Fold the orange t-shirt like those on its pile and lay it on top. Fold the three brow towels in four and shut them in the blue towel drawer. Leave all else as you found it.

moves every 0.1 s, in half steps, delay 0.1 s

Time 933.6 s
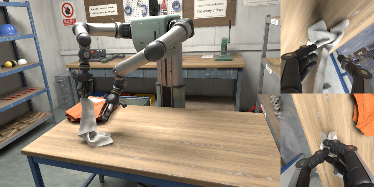C519 R412599543485597481544524587000t500496642i523500643m500514649r477500643e401509623 L439632534454574450533462414050t500534645i523467647m500467647r477467647e518540522

L498506498t500499500i500501500r500501500
L491512494
L485518493m500501500
L483518491t500498500i500502500m500502500r500502500
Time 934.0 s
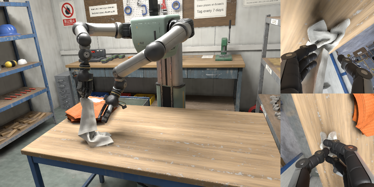C519 R412599543485597481544524587000t500496642i523500643m500514649r477500643e401509623 L438634533454574450533462414050t500534645i523467647m500467647r477467647e518540522

L483516491t500496499m500502499
L484512489t500499500m500501500
L484506489
L483502491m500501500
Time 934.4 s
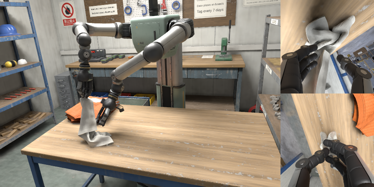C519 R412599543485597481544524587000t500496642i523500643m500514649r477500643e401509623 L434638530454574450533462414045t500532645i523469647m500469646r477469647e516542524

L481500491m500501500
L482500489e486494510
L484500489
L484498489t500499500i500501500r500501500
